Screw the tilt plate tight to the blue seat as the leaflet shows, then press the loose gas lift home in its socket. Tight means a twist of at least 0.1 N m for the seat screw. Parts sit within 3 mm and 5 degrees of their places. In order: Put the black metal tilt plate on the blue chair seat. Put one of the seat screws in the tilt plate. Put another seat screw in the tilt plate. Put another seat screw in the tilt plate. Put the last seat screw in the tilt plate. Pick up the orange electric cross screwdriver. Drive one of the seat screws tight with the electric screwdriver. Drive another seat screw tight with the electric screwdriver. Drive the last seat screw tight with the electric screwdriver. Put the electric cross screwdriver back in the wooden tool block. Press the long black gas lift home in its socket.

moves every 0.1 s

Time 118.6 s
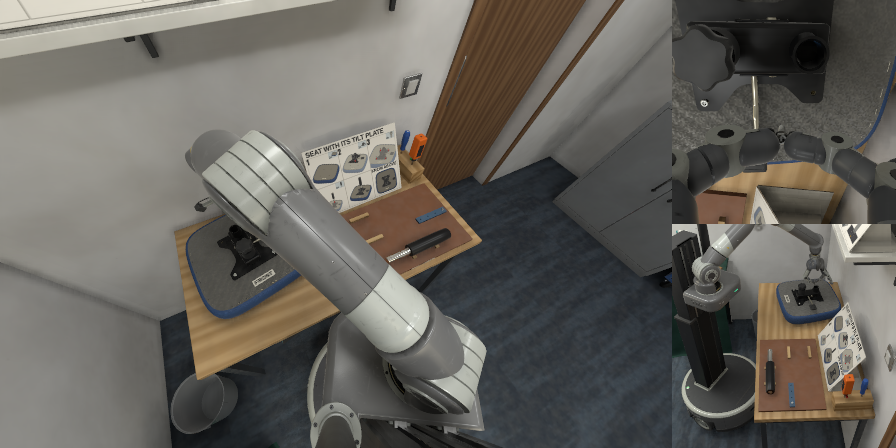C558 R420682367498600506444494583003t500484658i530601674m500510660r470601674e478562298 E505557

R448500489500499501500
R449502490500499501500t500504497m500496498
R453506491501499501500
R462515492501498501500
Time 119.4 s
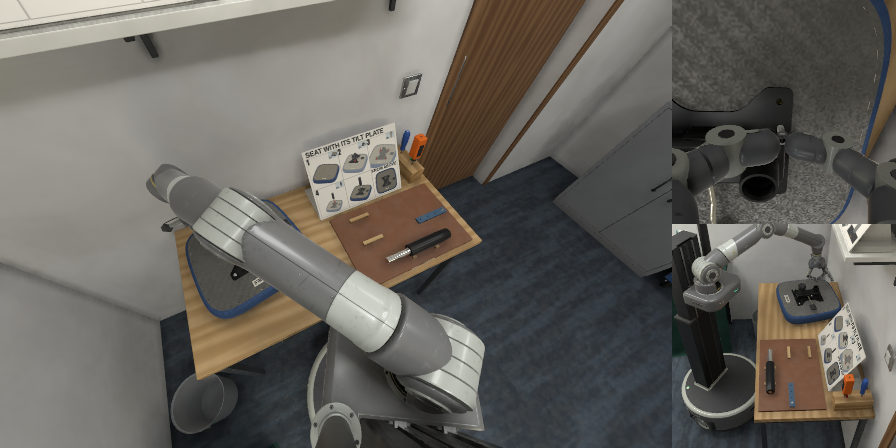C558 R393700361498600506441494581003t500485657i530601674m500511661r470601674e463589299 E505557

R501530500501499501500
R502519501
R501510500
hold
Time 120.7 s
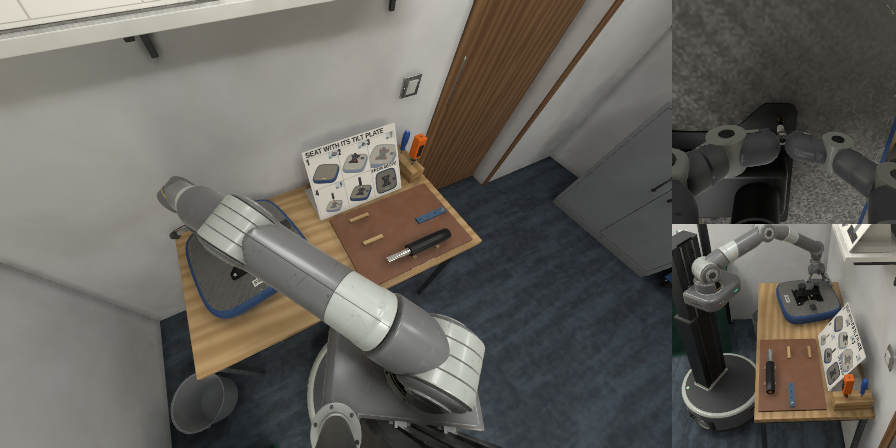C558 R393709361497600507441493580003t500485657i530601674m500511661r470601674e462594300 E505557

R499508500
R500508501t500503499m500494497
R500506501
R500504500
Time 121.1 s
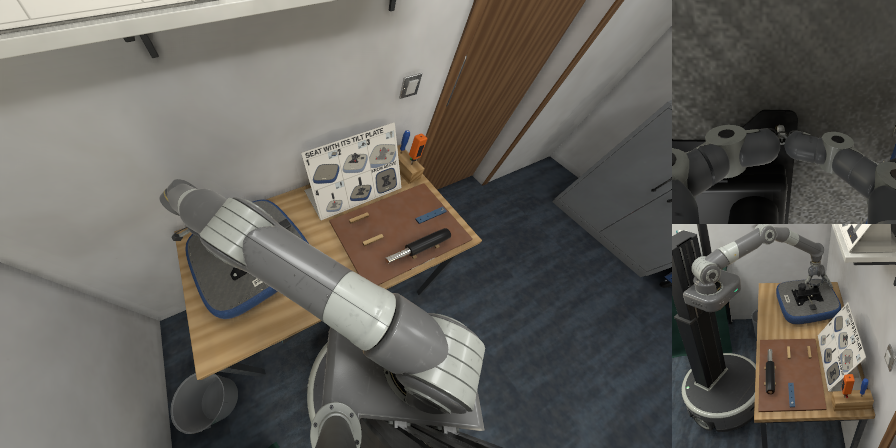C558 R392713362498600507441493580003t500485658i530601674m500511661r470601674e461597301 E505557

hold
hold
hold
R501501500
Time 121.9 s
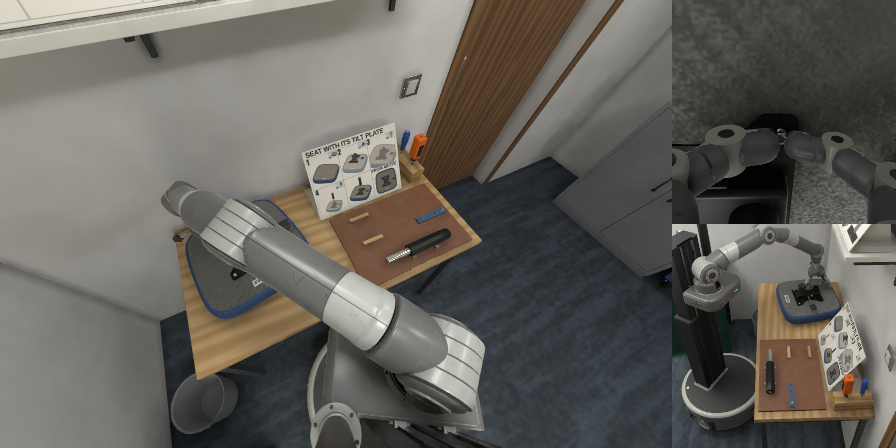C558 R392714361497600507441493580003t500484658i530601674m500510661r470601674e461598301 E505557

hold
hold
hold
Rt500502499m500497499
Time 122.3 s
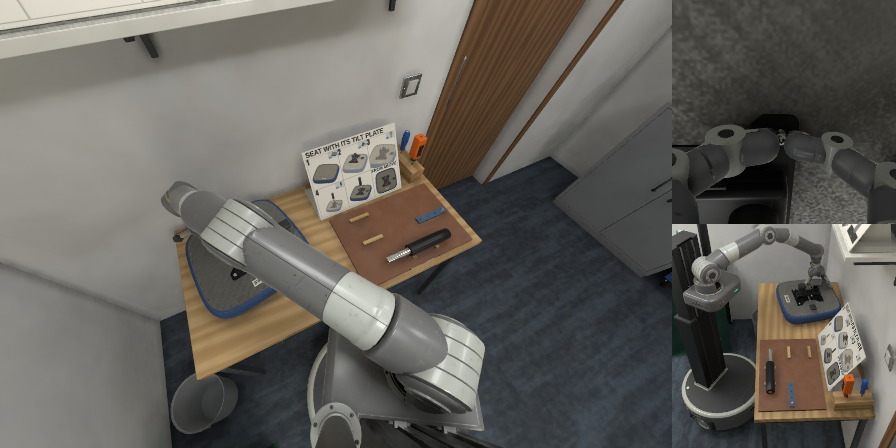C558 R392714362497600507441493580003t500484658i530601674m500510661r470601674e461598301 E505557

Rt500500499m500499500
Rt500498500m500502500
Rt500497500m500503500
Rt500495500i500502499m500506500r500502499
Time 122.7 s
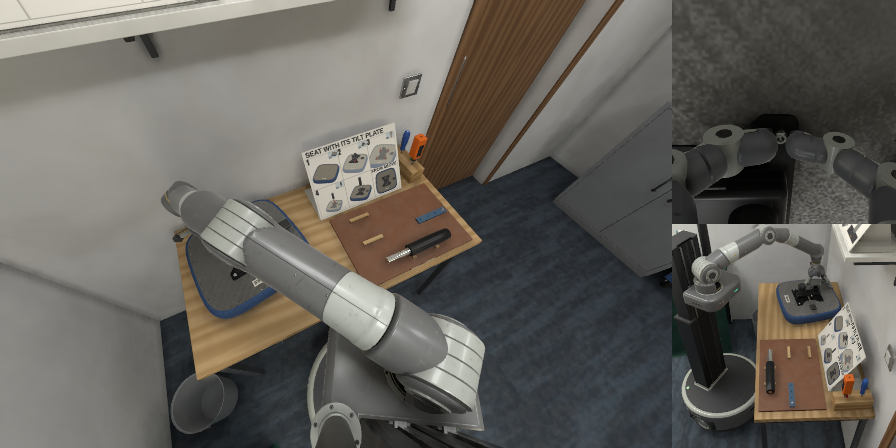C558 R392714362497600507441493580006t500482658i530601674m500512661r470601674e461598301 E505557

Ri500512492m500507500r500512492
Rt500498500i500516490r500516490
Ri500516489r500516489
Ri500513490r500512491
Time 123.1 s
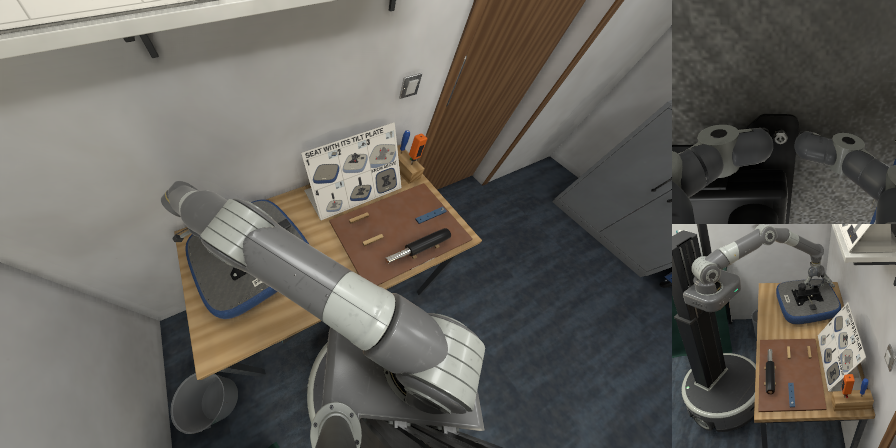C558 R392714362497600507441493580015t500480658i530617664m500518661r470618663e461598301 E505557

Ri500508493
Ri500506495m500500499
Rr500505496
Rr500504496
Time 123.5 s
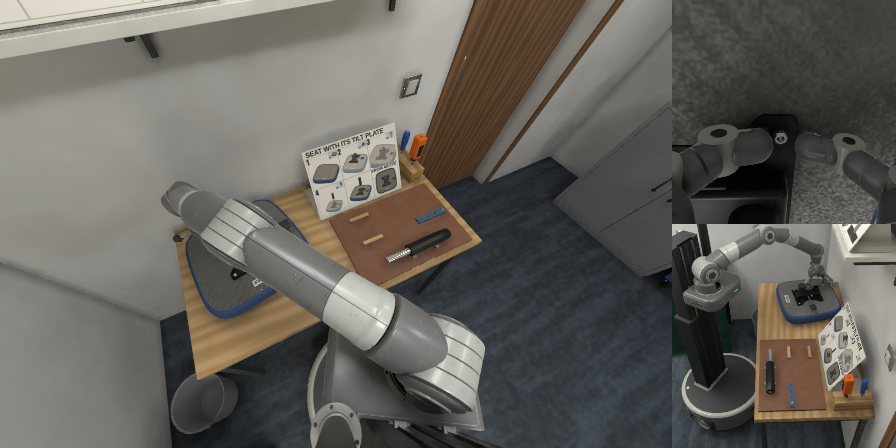C558 R392714362497600507441493580015t500480658i530625657m500518660r470623659e461598301 E505557

Rr500503497
hold
R501496500t500498500m500502500
R501491500
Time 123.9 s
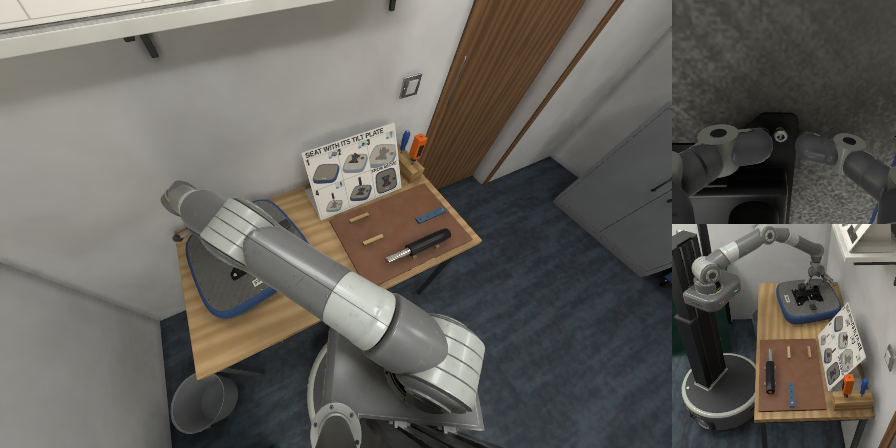C558 R392713362497600507441493580017t500479658i530625657m500519660r470625657e461598301 E505557

R500481500t500498500
R500469500500501500500
R500457500m500501500
R501450500
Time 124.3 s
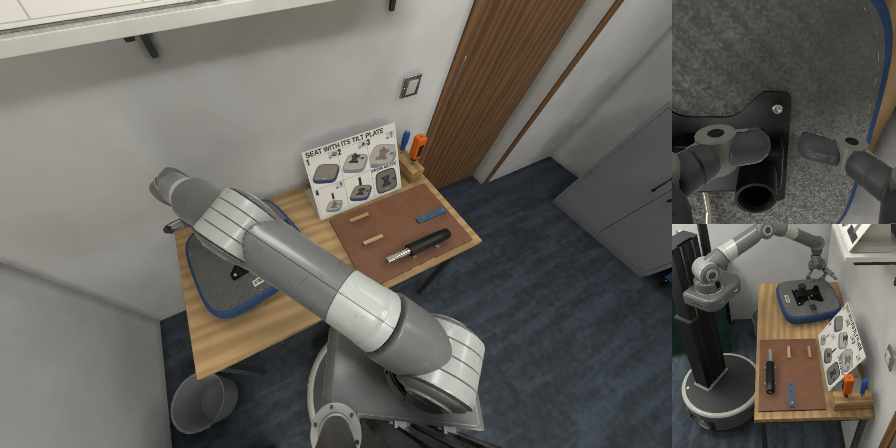C558 R392698362497600507442492581019t500478658i530625657m500520660r470625657e463589299 E505557

R504451501499501499500e507475491
R510457502
R520467503499501499500
R533478507
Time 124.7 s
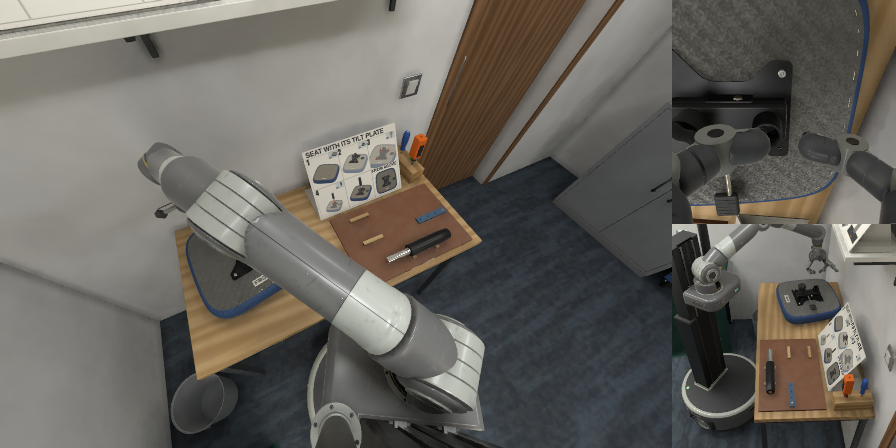C558 R399681363498600507443493582020t500478658i530625657m500521660r470625657e467577297 E505557

R543489509499501500500
R549496511
R553499511500501499500
R553499511500502499500
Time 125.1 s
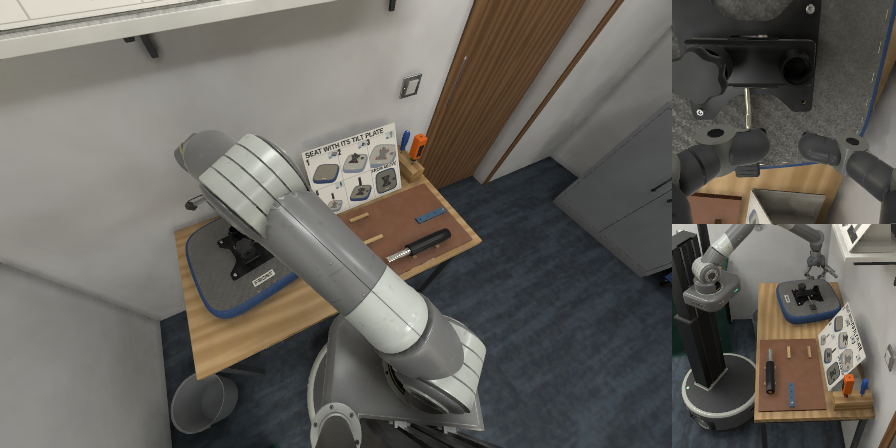C558 R421679367497600506444493583020t500478658i530625657m500521660r470625657e477563297 E505557

R553499511
R553500512499501499500
R553500511
R553500511499501500500
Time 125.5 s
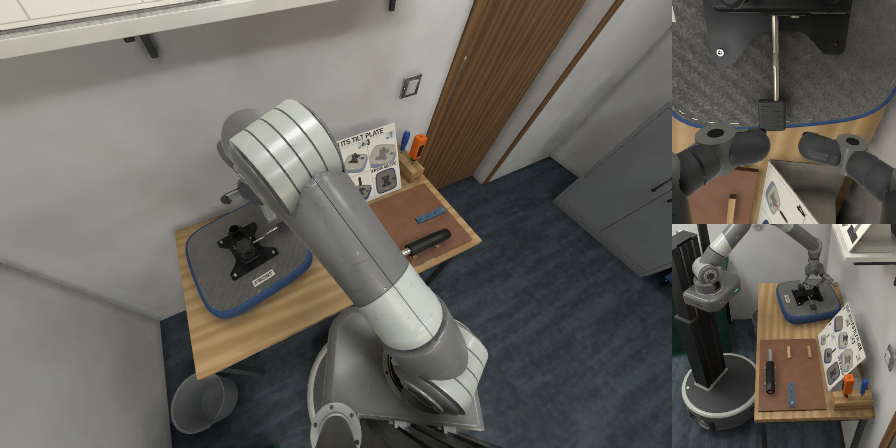C558 R444679372497600506445494583020t500478658i530625657m500521660r470625657e488554300 E505557

R553500511499502500500e521487505
R553500511
R552500511500501499500
R552500511500501499500
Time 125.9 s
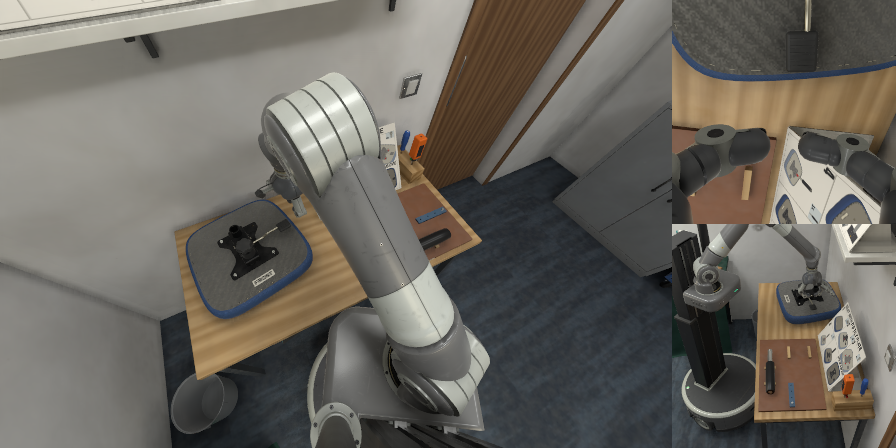C558 R468679377498600505447494585020t500478658i530625657m500521660r470625657e498549302 E505557

R553499511
R553499511499501500500
R553500511499502500500
R553500511
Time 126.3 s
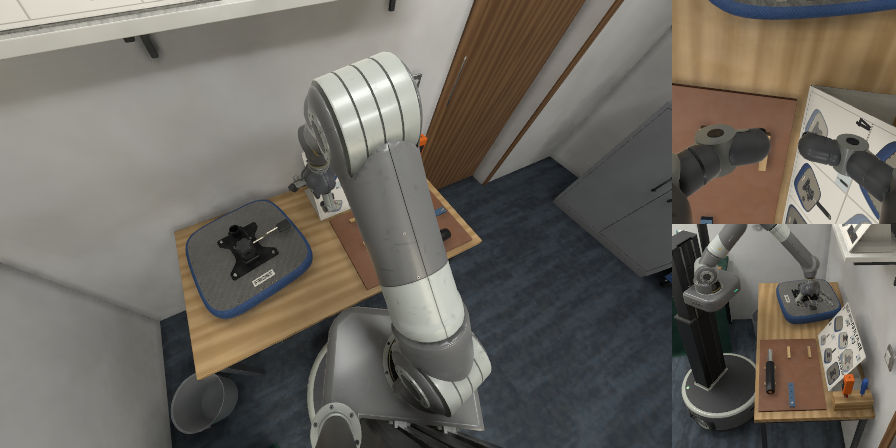C558 R491679382497600505449495586020t500478658i530625657m500521660r470625657e509545306 E505557

R553500512500501499500
R553500511500501499500e518499508
R552500511500501500500e518500508
R552500511500501500500
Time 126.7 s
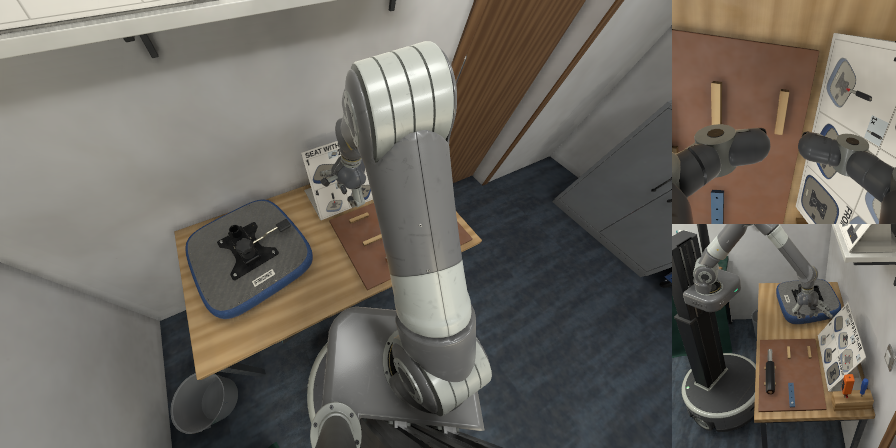C558 R515679387498600505450495586020t500478658i530625657m500521660r470625657e518544310 E505557

R553500511500502500500
R554500511
R553500511499501499500
R552500511
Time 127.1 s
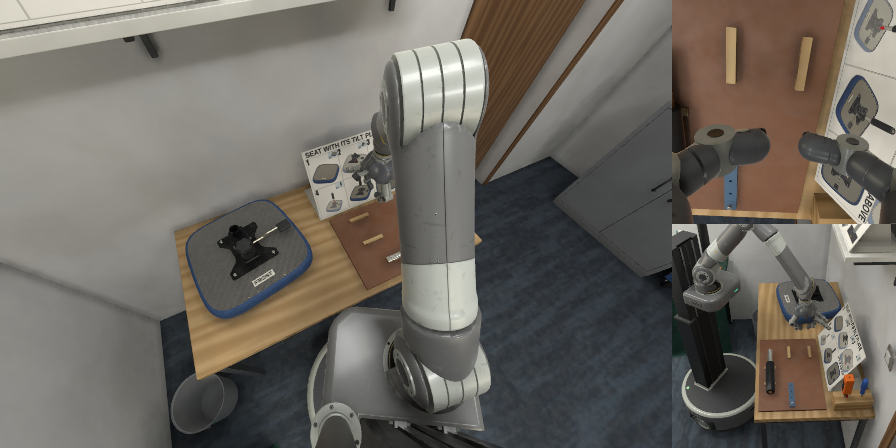C558 R538679392498600504451496587020t500478658i530625657m500521660r470625657e528545315 E505557

R552500511500501500500
R553499512
R553501511500502500500
R551503511
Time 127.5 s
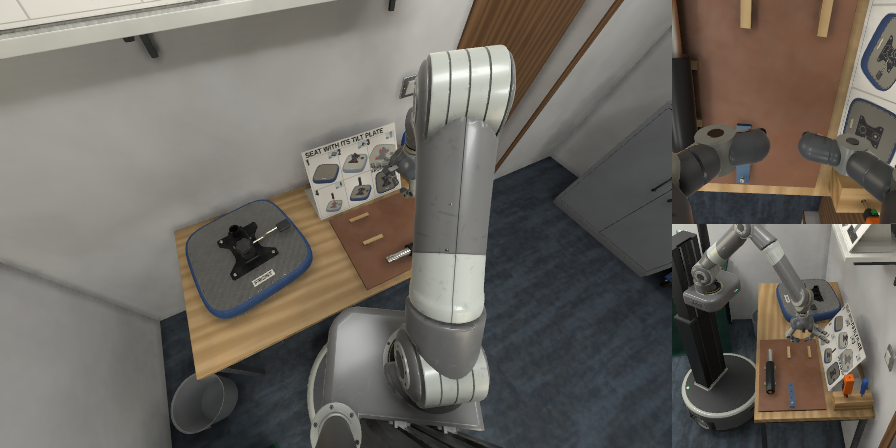C558 R562679397498600504453496588020t500478658i530625657m500521660r470625657e539548320 E505557

R549508511e520514515
R548515510500501499500
R545522509
R543528509500501500500
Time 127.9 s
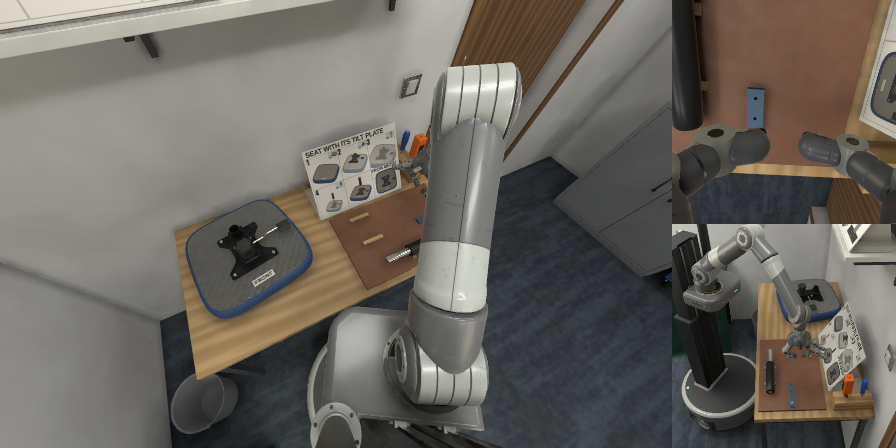C558 R582687402498600503454497589020t500478658i530625657m500521660r470625657e549556327 E505557

R541532509500502500500
R541534508
R540534508
R540534508501501500500
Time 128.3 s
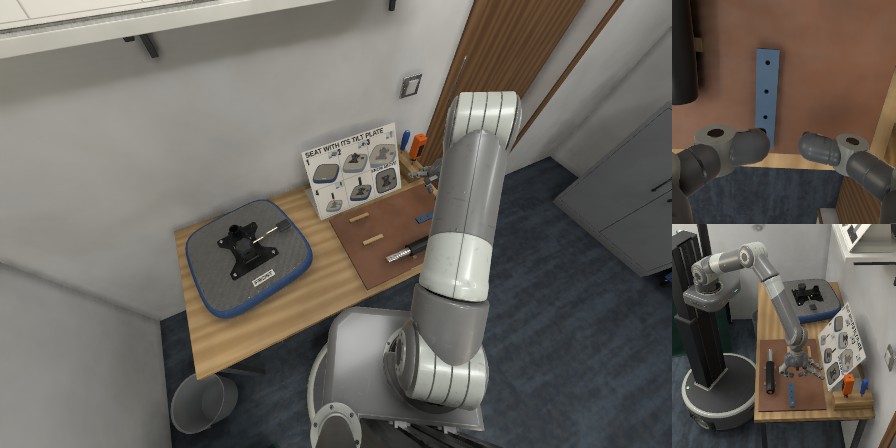C558 R601702405498600502455497589020t500478658i530625657m500521660r470625657e561570336 E505557

R539533509
R537533508501501499500
R531530507501501499500
R522525505
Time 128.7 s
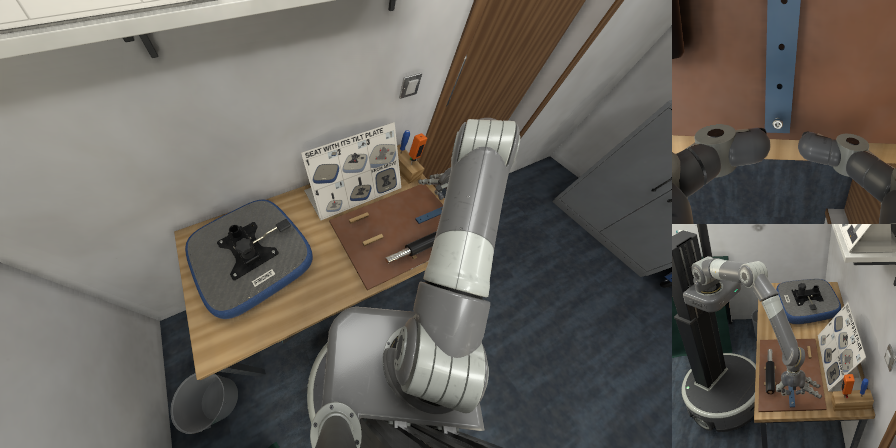C558 R616716408498600502456498590020t500478658i530625657m500521660r470625657e572586341 E505557

R513518503
R506511501
R501505501
hold
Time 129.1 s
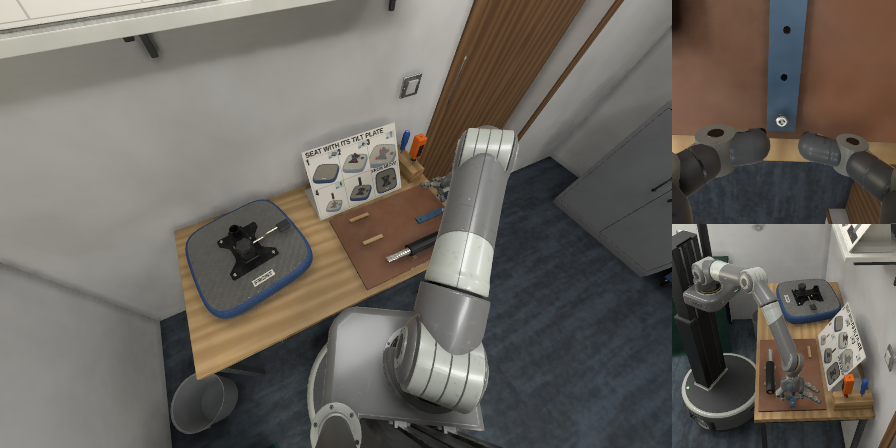C558 R618720409498600502456497590020t500478658i530625657m500521660r470625657e575592342 E505557

hold
hold
R500504500500501500500
R500509500
R500514500
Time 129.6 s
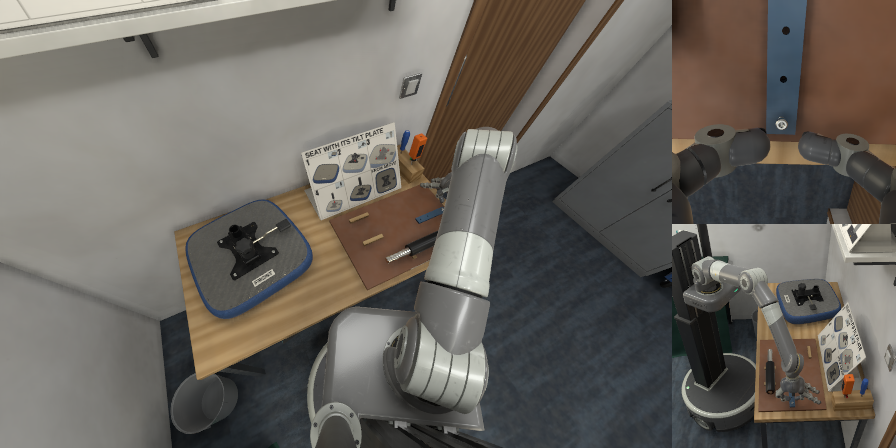C558 R618722409498600502457497590020t500478658i530625657m500521660r470625657e575593342 E505557

R500514500501500500500
R500510500e498507503
R500506500e497504502
hold
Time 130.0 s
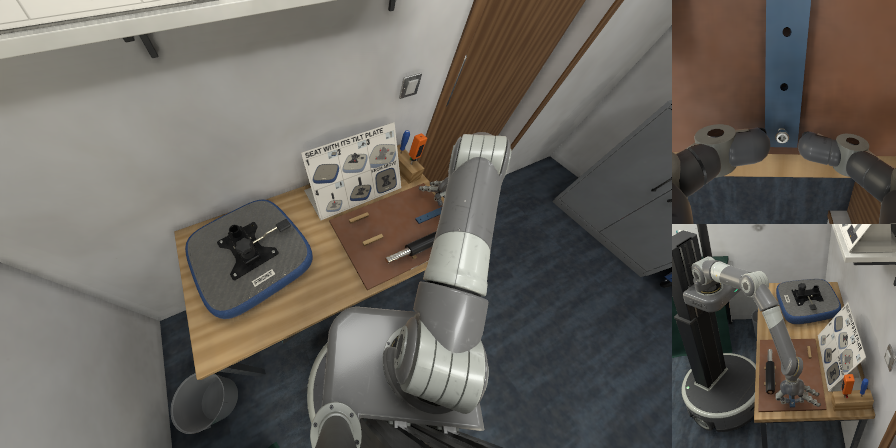C558 R618727409498600503457496590020t500478658i530625657m500521660r470625657e575596343 E505557

hold
R500500500
Rt500505500m500495500
hold
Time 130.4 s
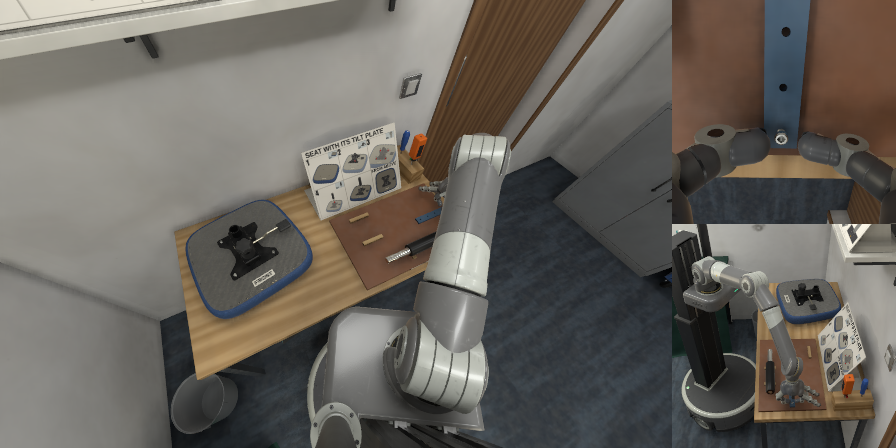C558 R618727409498600503457496590018t500478658i530625657m500520660r470625657e575597343 E505557

Rt500505500m500495500
Rt500504500m500495500
Rt500503500m500495500
Rt500503500m500495500
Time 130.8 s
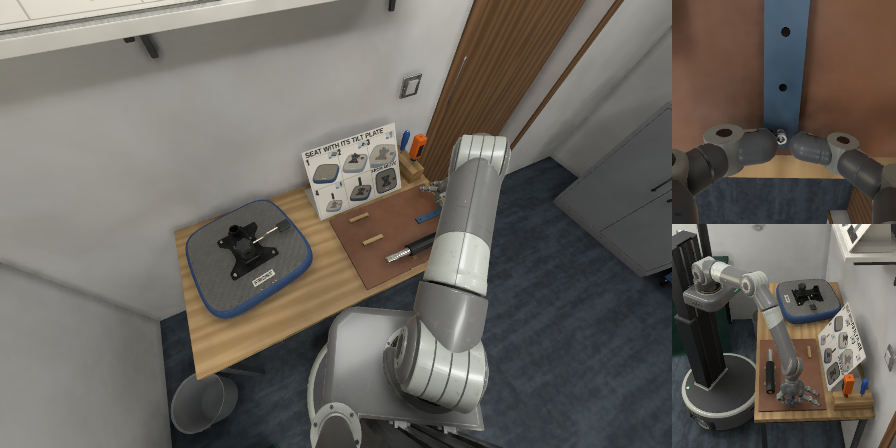C558 R618727409498600503457496590007t500484658i530625657m500513660r470625657e575597343 E505557

Rt500504500m500495500
Rt500504500m500495500
Rt500500499m500498499
Rt500501498i500498502m500495497r500496504
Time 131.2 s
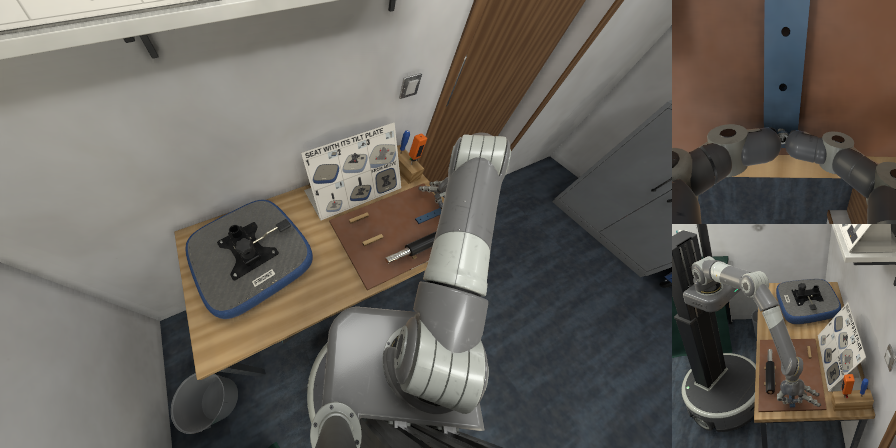C558 R618727409498600503457496590002t500485659i530625657m500511661r470625657e575597343 E505557

R500499500t500502497i500493506m500495496r500493506
R500497500t500504498i500491508m500494497r500493506
R500495500i500491507r500492506
R500493499i500493505r500492506
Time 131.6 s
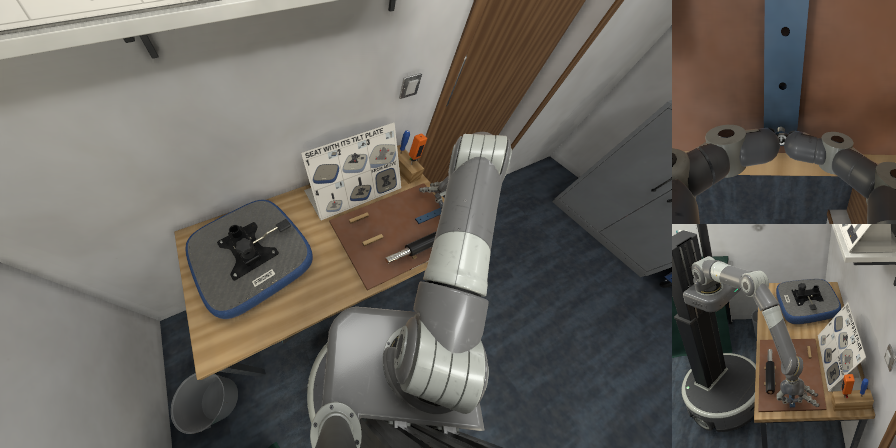C558 R618726409498600503457496590003t500484659i530616665m500510660r470617663e575596343 E505557

R497489498i500496503r500492506
R492486496r500492505
R490485496i500502498r500493504
R492488496
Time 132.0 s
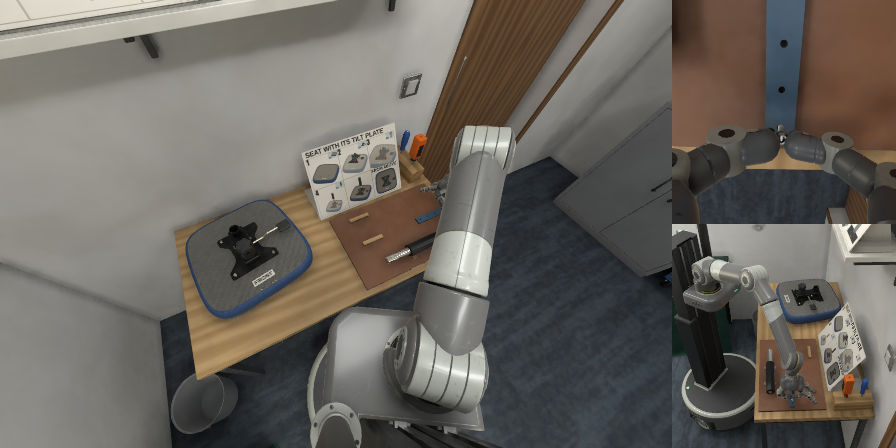C558 R615721408499600504457496590003t500485659i530609669m500511661r470607670e573589342 E505557

R495492497r500494503
Rr500494503
hold
hold
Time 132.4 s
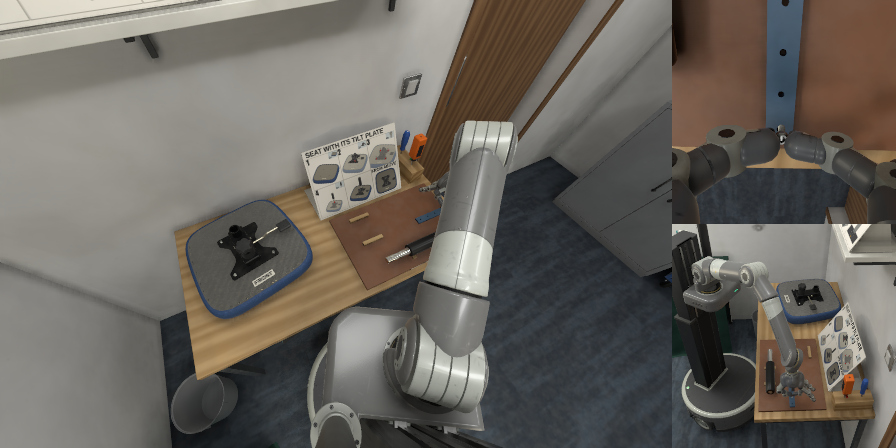C558 R614719407499600503457496590003t500485659i530605672m500511661r470601673e572587341 E505557

R494499499
R487496497
R475493495500499500500
R465491493
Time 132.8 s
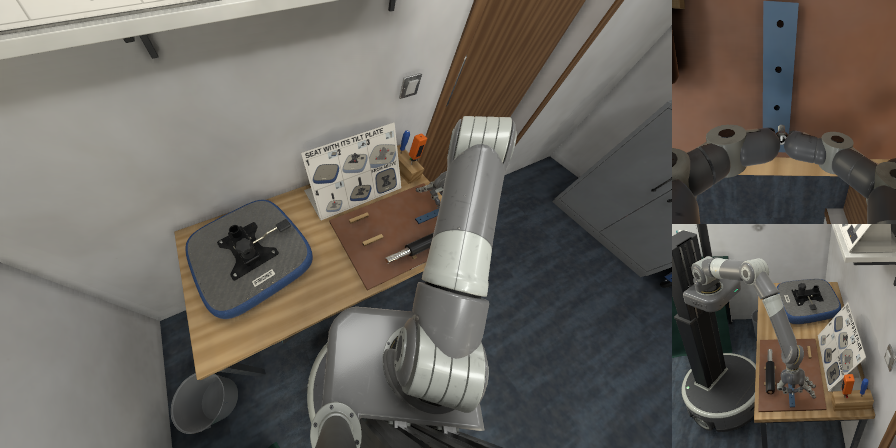C558 R608717406498600503457496590003t500485659i530605672m500511661r470600673e569583341 E505557

R456489491500499500500
R451487490
R448487489500498500500
R448487489
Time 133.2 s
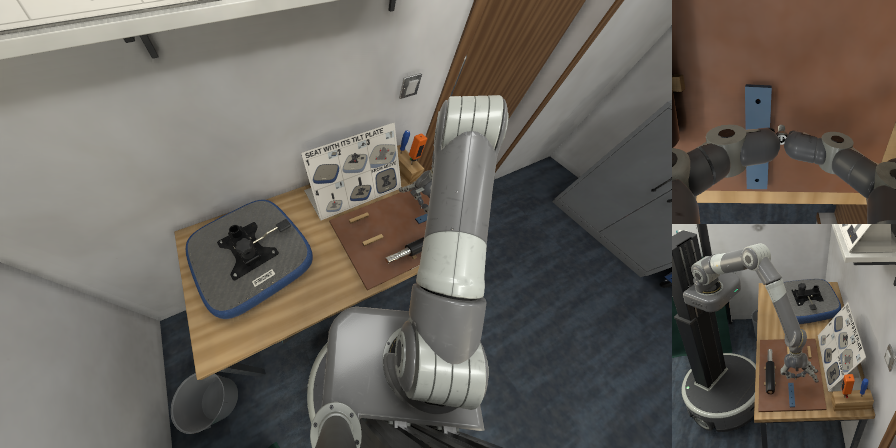C558 R587712402499600504455495589003t500485659i530605672m500511661r470600674e557572338 E505557

R449487489e468480491
R449487490499499501500e468482490
R448487490499498501500
R449487490500498500500
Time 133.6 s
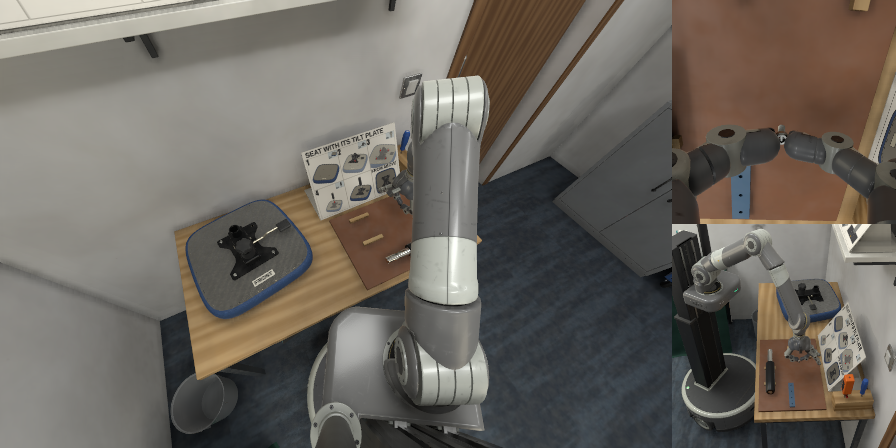C558 R564706397498600504453495588003t500485659i530605672m500511661r470600674e543562333 E505557

R450487489500498500500
R449487489
R449487489500499500500
R449487489500498500500
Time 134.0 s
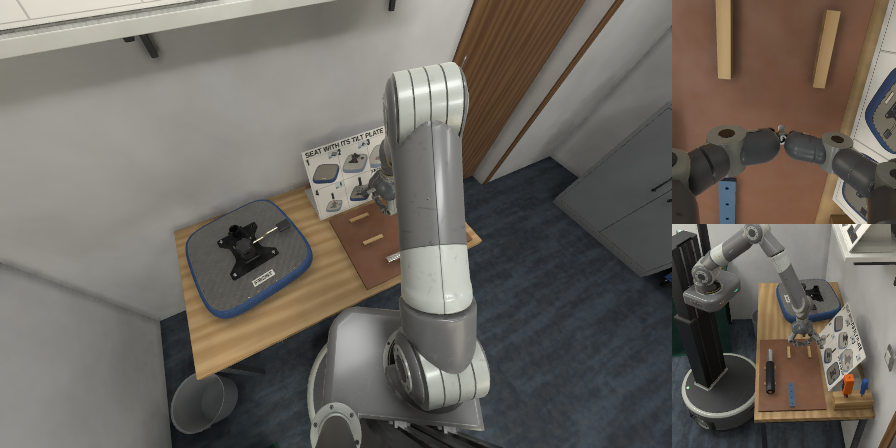C558 R541700392498600505452495587003t500485659i530605672m500511661r470600674e530556326 E505557

R449487490
R449487490499499501500e472492484
R449487489499499501500
R448488489500498500500
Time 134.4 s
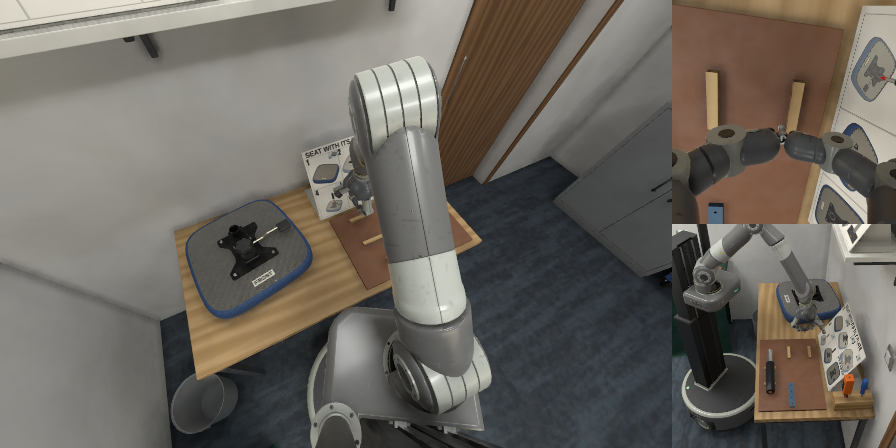C558 R519694388498600505450495586003t500485659i530605672m500511661r470600674e518551318 E505557

R448487489
R449487489500498501500
R449487490
R449487490500499500500
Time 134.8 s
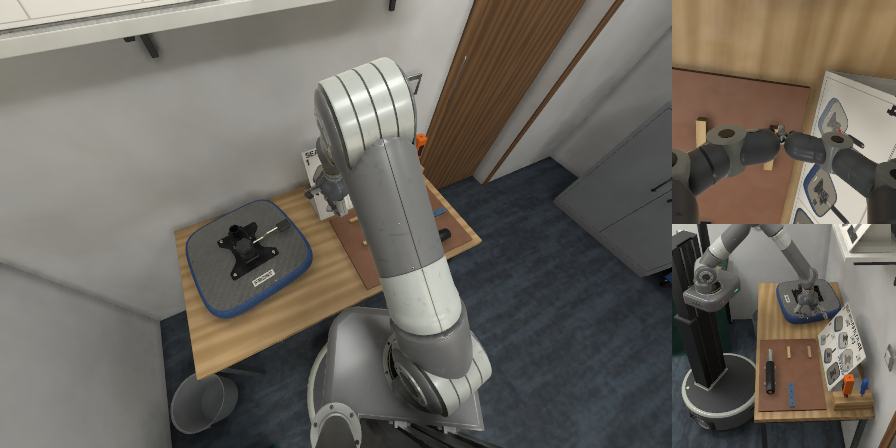C558 R496688383497600505448494585003t500485659i530605672m500511661r470600674e509549311 E505557

R449488490500498500500
R449489490
R450494492500499501500e476505488
R450500494500499501500e475510492
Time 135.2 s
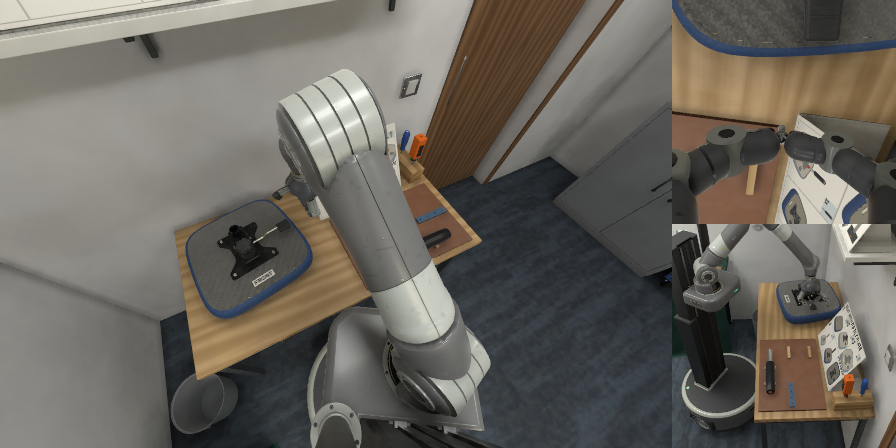C558 R473684379497600505446494584003t500485659i530605672m500511661r470600674e499550305 E505557

R450508498500498500500
R451515501
R451519502501498501500
R451521502501498501500
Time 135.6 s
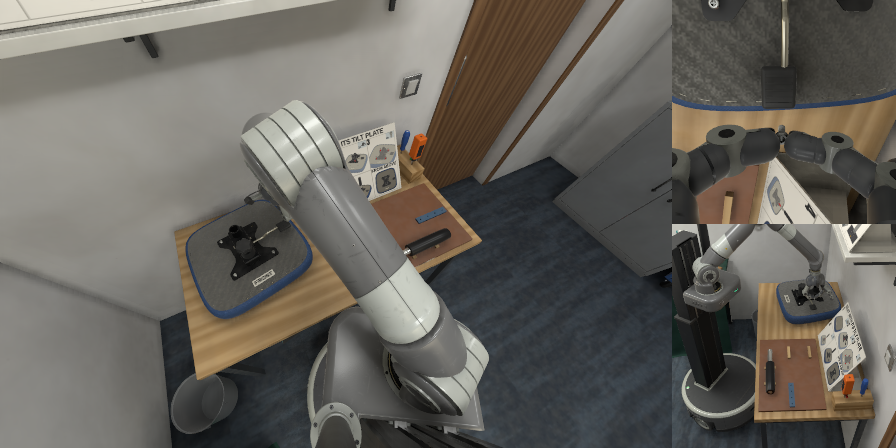C558 R451690378497600505444494582003t500485659i530605672m500511661r470600674e487559305 E505557

R451522503
R451522503501499501500
R454522503501498501500
R459521503
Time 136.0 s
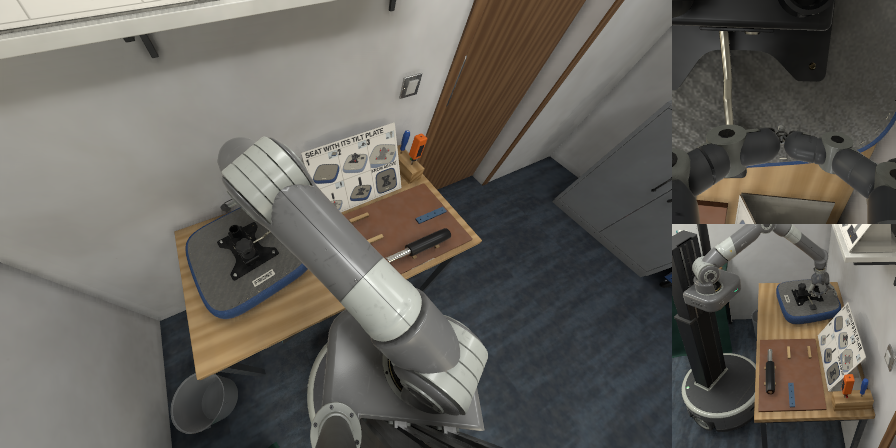C558 R429700380497600505442494581003t500485659i530605672m500511661r470600674e476574308 E505557

R468519502501499501500
R478516502
R489511501
R497507501
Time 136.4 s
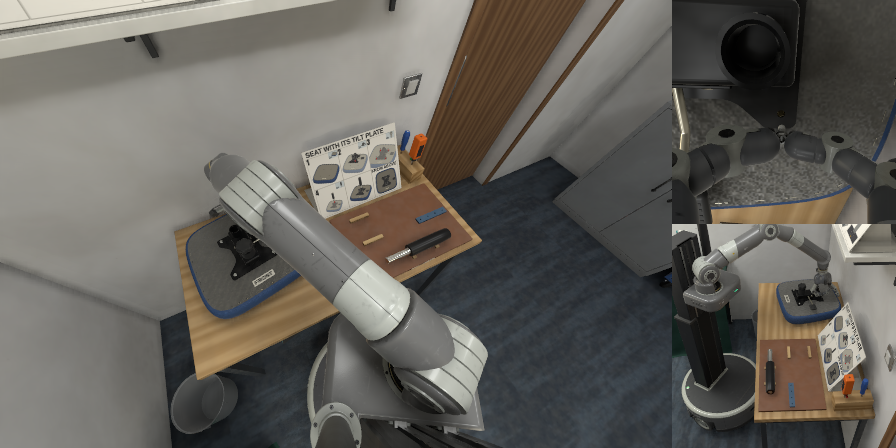C558 R419707380497600506441494581003t500485659i530605672m500511661r470600674e472585310 E505557

hold
hold
R500500500
hold
hold
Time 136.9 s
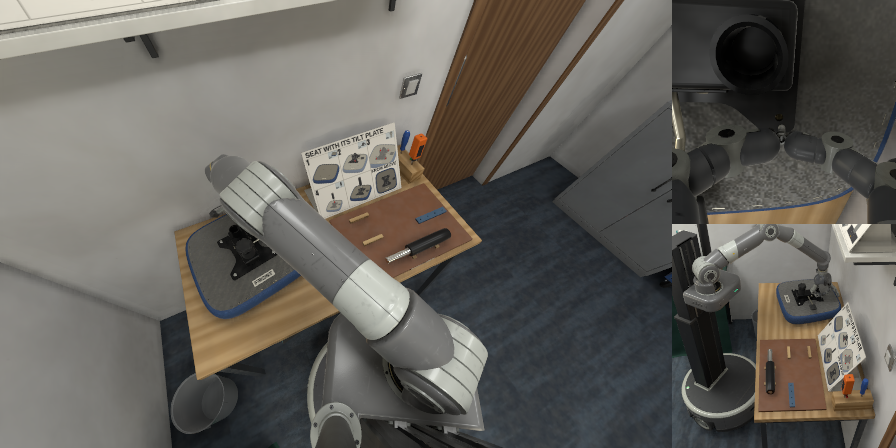C558 R418708381496600506441493581003t500485659i530605672m500511661r470600674e471585310 E505557

R500502500
R500504499
R500507499
R500509499
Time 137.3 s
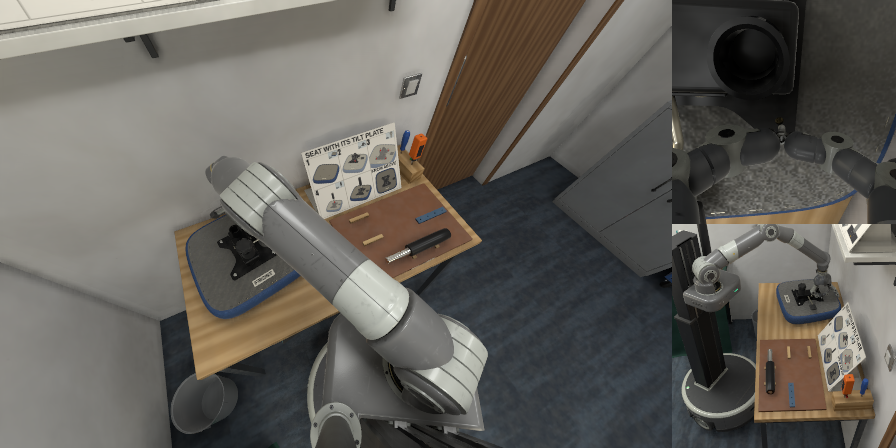C558 R418710380496600506441493581003t500485659i530605672m500511661r470600674e471587310 E505557

R500509499
R500507500
R500504500
R500503500
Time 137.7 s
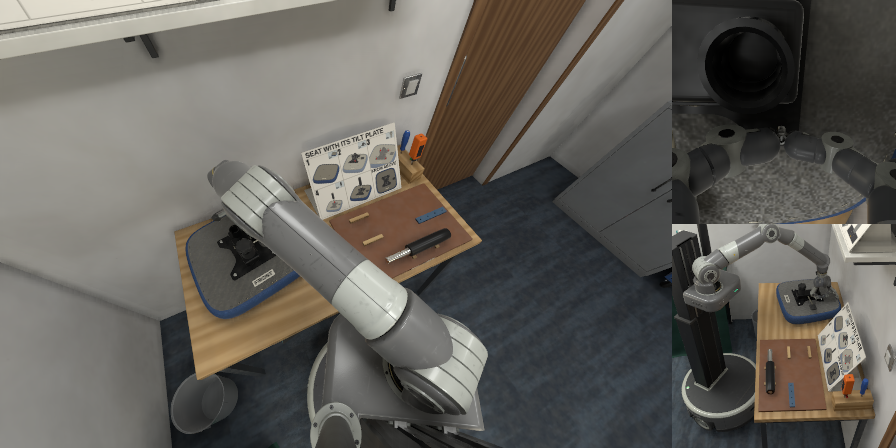C558 R418713380496600506441493581003t500485659i530605672m500511661r470600674e471589311 E505557

hold
hold
hold
R500500500
R500501500
